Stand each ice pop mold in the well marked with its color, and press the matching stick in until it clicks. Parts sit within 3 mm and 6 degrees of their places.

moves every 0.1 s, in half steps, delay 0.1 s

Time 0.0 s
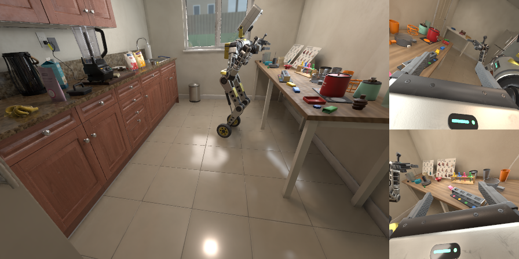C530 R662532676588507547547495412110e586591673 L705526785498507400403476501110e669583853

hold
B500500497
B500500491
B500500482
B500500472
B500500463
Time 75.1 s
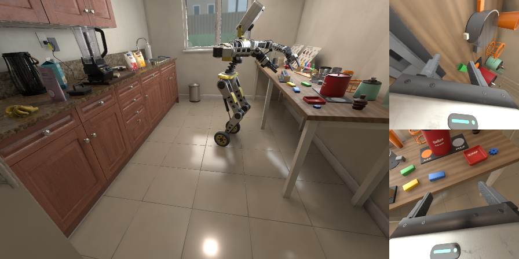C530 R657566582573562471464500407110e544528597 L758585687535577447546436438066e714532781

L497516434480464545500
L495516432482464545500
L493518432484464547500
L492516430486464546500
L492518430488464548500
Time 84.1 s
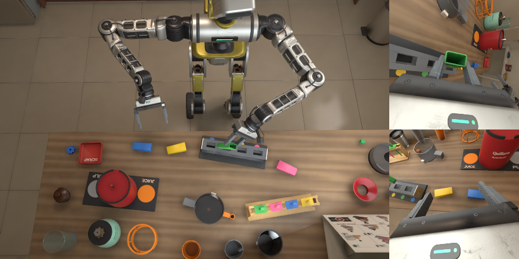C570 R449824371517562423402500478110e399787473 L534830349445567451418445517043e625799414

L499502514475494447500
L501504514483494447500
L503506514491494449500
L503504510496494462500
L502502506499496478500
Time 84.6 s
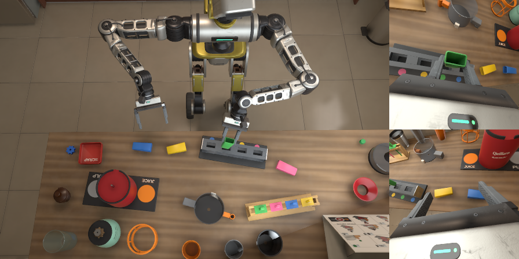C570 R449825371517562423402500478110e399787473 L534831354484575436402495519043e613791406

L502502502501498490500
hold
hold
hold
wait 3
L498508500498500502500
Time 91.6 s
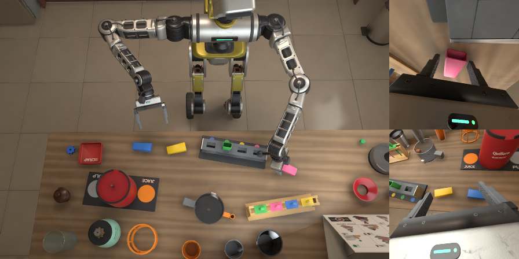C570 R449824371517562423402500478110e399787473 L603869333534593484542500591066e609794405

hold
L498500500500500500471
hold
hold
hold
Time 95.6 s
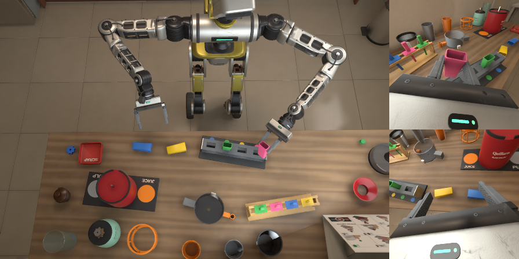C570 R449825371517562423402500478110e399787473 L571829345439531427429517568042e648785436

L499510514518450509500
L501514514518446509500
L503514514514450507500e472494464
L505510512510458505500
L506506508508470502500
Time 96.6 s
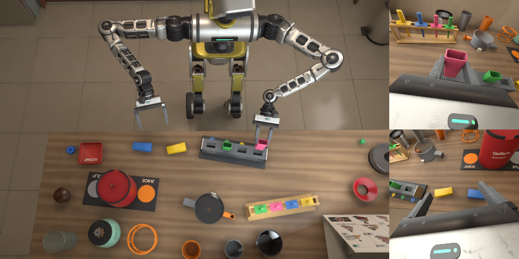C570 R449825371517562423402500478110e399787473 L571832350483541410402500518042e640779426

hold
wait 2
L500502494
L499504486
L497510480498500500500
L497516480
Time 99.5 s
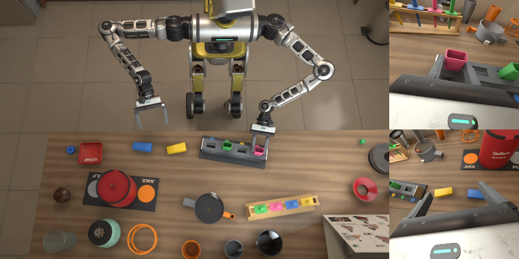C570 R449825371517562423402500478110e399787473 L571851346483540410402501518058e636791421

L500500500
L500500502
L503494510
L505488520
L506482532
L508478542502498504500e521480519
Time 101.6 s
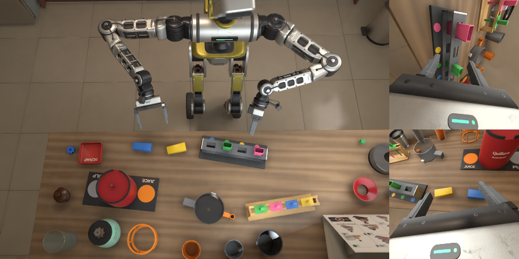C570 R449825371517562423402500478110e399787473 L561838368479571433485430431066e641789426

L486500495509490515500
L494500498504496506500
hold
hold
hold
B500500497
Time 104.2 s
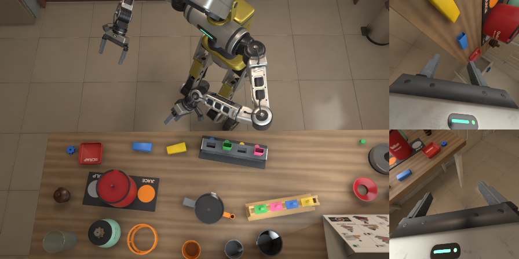C570 R390825462458561433416500554110e427787569 L465838382438572470443432454066e563790365

L502500498
R500500498
hold
hold
L494504494508496502500
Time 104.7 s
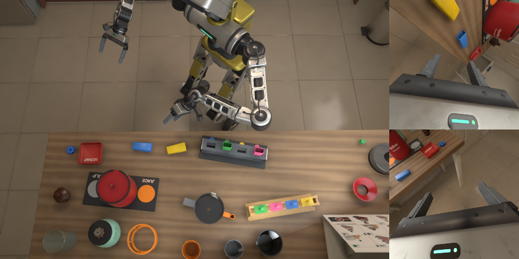C570 R390825462458562434416500554110e427787569 L465838382438572470443432454066e563790365

L489512483516492503500
L480522471530484506500
L472528460542476508500
L466534454550472507500
L465534452552470507500
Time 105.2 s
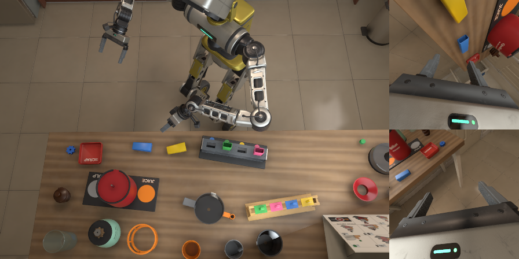C570 R390824462458562434416500554110e427787569 L459845373438576483458449426066e563794365

L465534452552470507500
L465534452552470507500
L466532454550472505500
L470528458546476500500
L478520471534482500500
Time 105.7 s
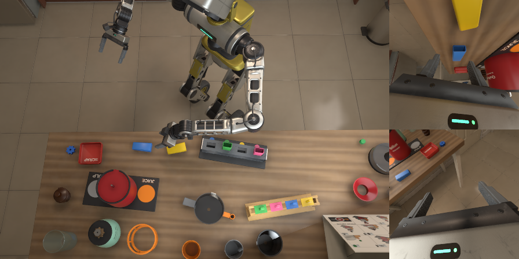C570 R390824462458562434416500554110e427787569 L450854360437577503483490402066e555800366

L487512483522488501500
L494506492510494501500
hold
hold
hold
hold
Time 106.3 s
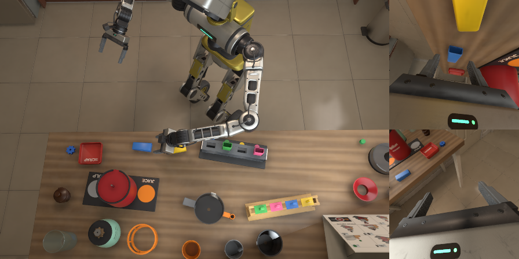C570 R390824462458562434416500554110e427787569 L448855358436577507489500401066e553802367

L490506497
L478516499
L462532502
L450542501
L452544503e445520519
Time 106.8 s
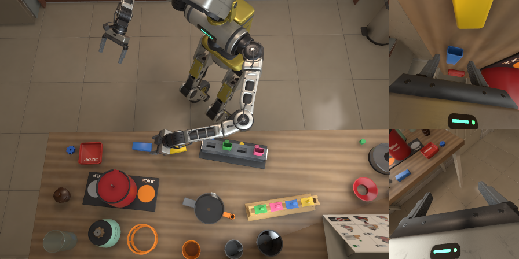C570 R390824462457562434416500554110e427787569 L440862358436577508488500401066e544806369

L460540504e449514517
L472528502e467512514
L486514501
L494504500
hold
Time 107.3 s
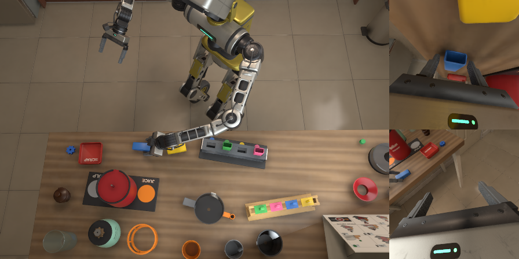C570 R390825462458562434416500554110e427787569 L433868358436577507489500401066e536809372

hold
L502500500500500500471
hold
hold
hold
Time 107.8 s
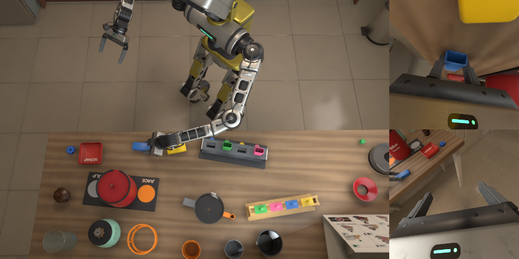C570 R390825462458562434416500554110e427787569 L433868358436577507489500401043e536809372

hold
L500500500500500500493
L500500500500500500504
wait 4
L500490500
L502476500500502500500
L512454497498512502500
L525438491492526502500
L545432482484540505500
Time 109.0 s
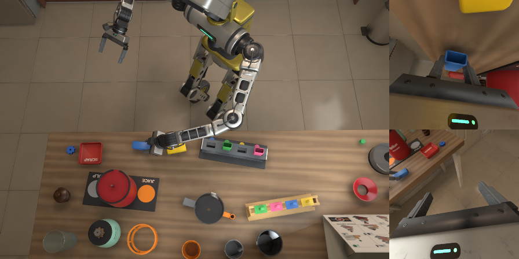C570 R390825462458562434416500554110e427787569 L435861358436576510482498402043e540805370

L563434477475548509500
L570438472467548512500
L568442472461544512500e571474486
L564450471455536512500e573474490
L558456471449532513500e574480496
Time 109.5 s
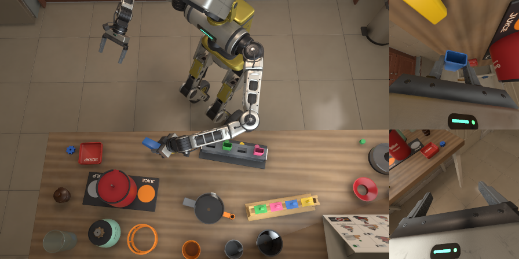C570 R390825462458562434416500554110e427787569 L453844351435575514446468422043e559799366

L554462473445526511500e570480500
L552466473444522505500
L549472475442518501500
L547476475442514497500
L545478474442510491500
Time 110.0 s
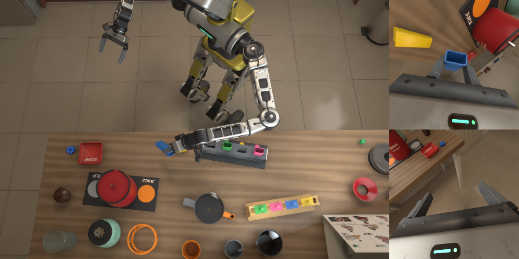C570 R390825462458562434416500554110e427787569 L467834343432572489435433464043e576794367

L543480476443508485500
L539486480449506481500
L533490484457502480500
L525496487471500482500
L514498493483500489500
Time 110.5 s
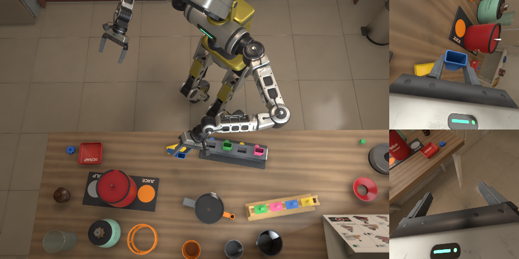C570 R390825462458562434416500554110e427787569 L478830338442570458423436501043e582791368

L506498496
hold
L500500500500500500500
hold
hold
L500500500 B491500500
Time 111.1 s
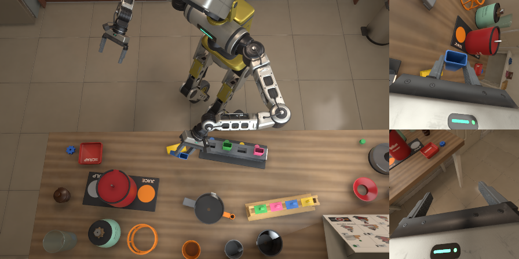C570 R390824462458562434416500554110e427787569 L479830337444570455421439504043e582791368

B476500498
B461500497
B451500496
B448500496
B452500496
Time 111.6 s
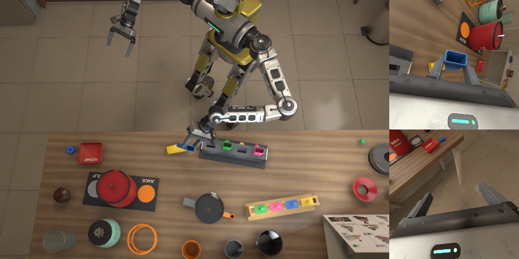C570 R403825476457562434416500555110e443787585 L491830351444570455421439505043e596791383

B461500497
B475500498
B491500500
hold
hold
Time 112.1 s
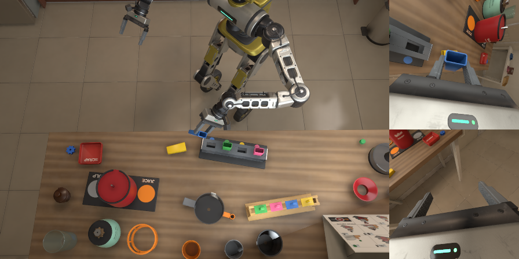C570 R413825487456561434417500555110e452787594 L500830361443570456421439505043e603791391

hold
hold
hold
L500500500498500500500
L504500498490500497500
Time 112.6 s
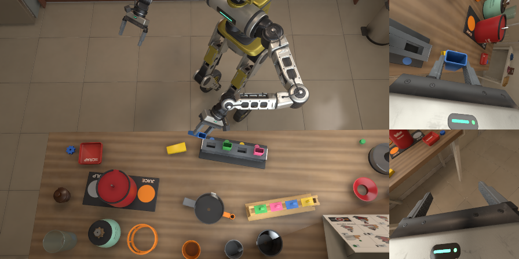C570 R413825487456562434417500555110e451787594 L500830361443569456421439505043e603791390

L510500495480498495500
L519500489465496486500
L525500485453496475500
L529500486454494465500
L533502488460492456500
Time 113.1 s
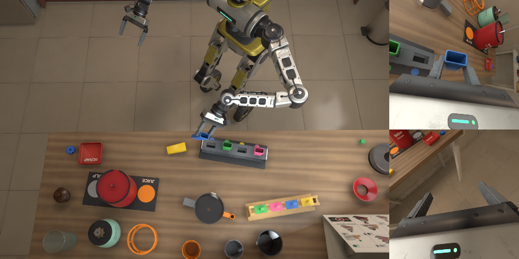C570 R413824487456562434417500555110e452787594 L505830359454561435413455519043e601792390

L535506488475492449500
L535508490491492447500
L528508494504494460500
L518506499509496476500
L510504501507498488500
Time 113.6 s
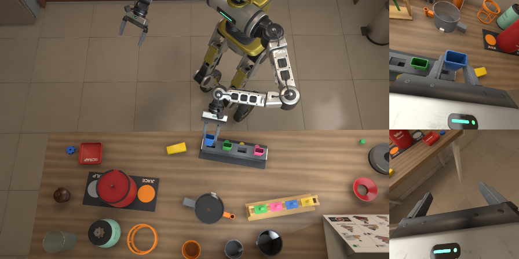C570 R413824487456562434417500555110e452787594 L514831356485566426402498518043e593790388

hold
hold
hold
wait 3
L502504500
L504510500
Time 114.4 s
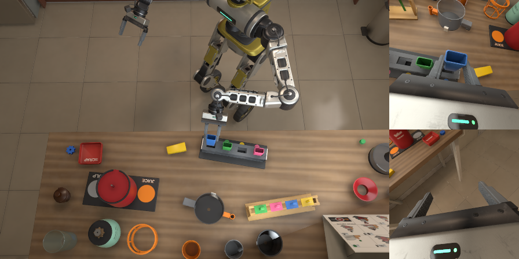C570 R413825487456562434417500555110e452787594 L514832356487566426402500518043e593790388

L504520502500500502500
L504526502
L502530500
L500534500
L500542500
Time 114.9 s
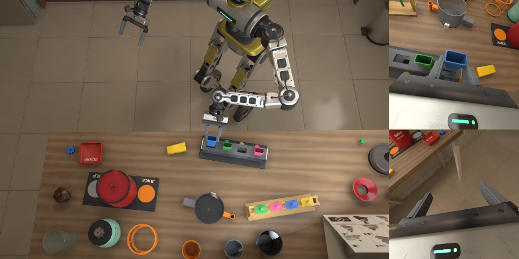C570 R413824487456562434417500555110e452787594 L515838356486566426402499518043e594793389

L500548500e496508500
L500548500e496508500
L500538500
L500526502
L500514500
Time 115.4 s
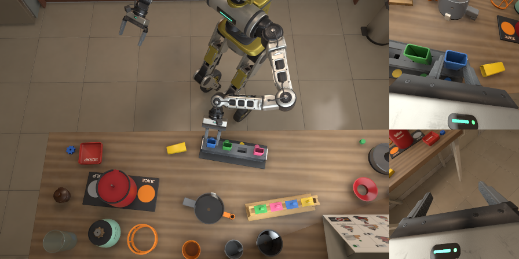C570 R413825487456562434417500555110e452787594 L515850357486566426402499518043e592796389

hold
L500500500
hold
hold
L500500500500500500515
hold
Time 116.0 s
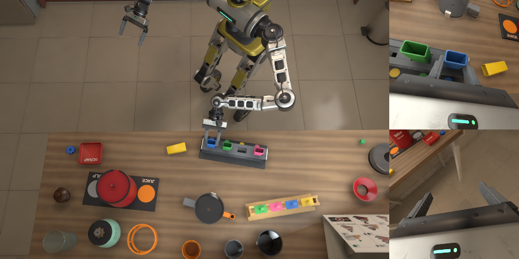C570 R413824487456562434417500555110e452787594 L515851357486566426402499518057e592797389

hold
hold
L500496504
L501488510
L505478520
L506468530
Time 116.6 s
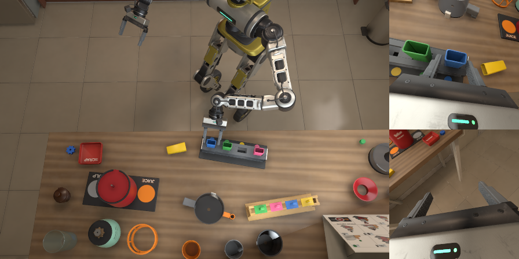C570 R413825487456562434417500555110e452787594 L515848359486566426402499518058e593796389

L504464536503494512500
L496466536512482533500
L486474529518472547500
L479482521521470549500
L475488515523470549508
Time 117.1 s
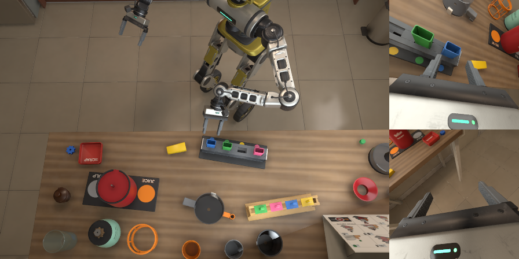C570 R413825487456562434417500555110e452787594 L513840367478569431406467498058e595796389

L471492512525470547500
L467498510528470546500
L466500506530470544500
L466504502532470542500
L466508498534470542500
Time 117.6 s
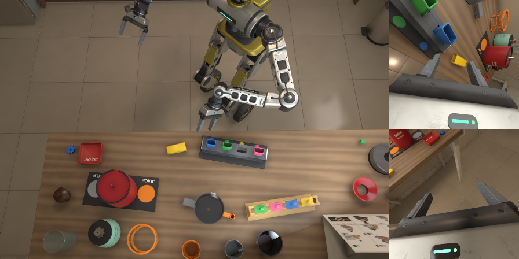C570 R413824487456562434417500555110e452787594 L503840370464574443437436456066e595799390

L466510496534468540500
L470514492536468536500e494510502
L473518489540468534500e498510502
L475518487542468532500e498512502
L477520487543470528500
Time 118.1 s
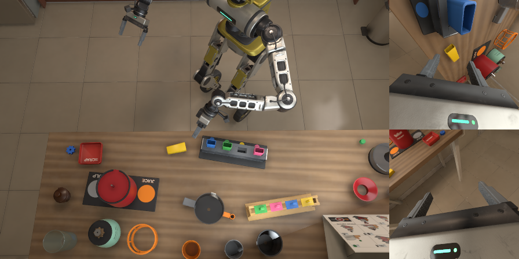C570 R413825487456562434417500555110e452787594 L496844367455578457475443422066e593803390

L479524487545470524500
L481526485547468523500
L483526481549468519500
L485524481545470514500
L487524483542474508500
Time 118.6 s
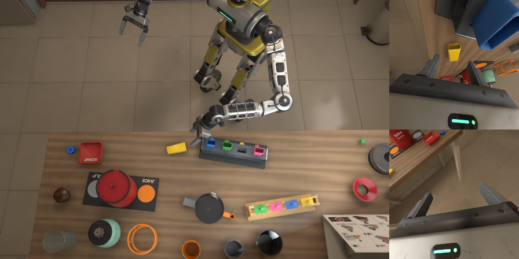C570 R413824487456562434417500555110e452787594 L491850362448583479510481402066e589807391

L491520489534480504500
L494512492520488501500
L498506496510494501500
L498502498
hold
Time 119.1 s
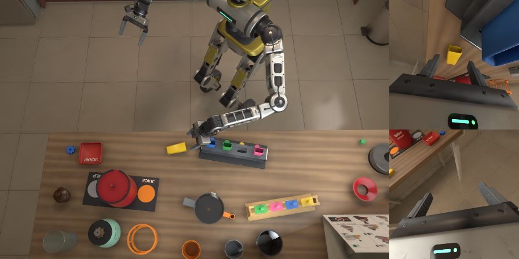C570 R413824487456562434417500555110e452787594 L489854360448585489521500402066e586809391

L500500500500500500500
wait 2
L492508498
L482520495
L468536492
L459548488
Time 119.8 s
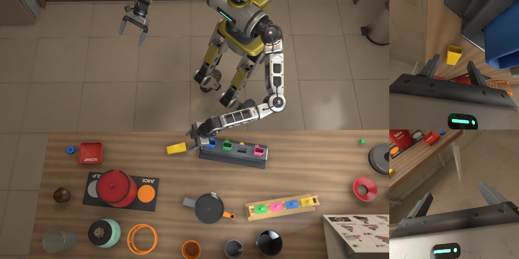C570 R413824487456562434417500555110e452787594 L486857360448585489521500402066e581811392

L458550490
L466544492
L476530495
L486516497
hold
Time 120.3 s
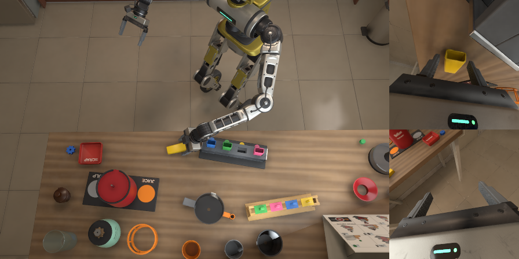C570 R413825487456562434417500555110e452787594 L477868357448585489521500402066e571815394

hold
L500500500500500500472
hold
hold
hold
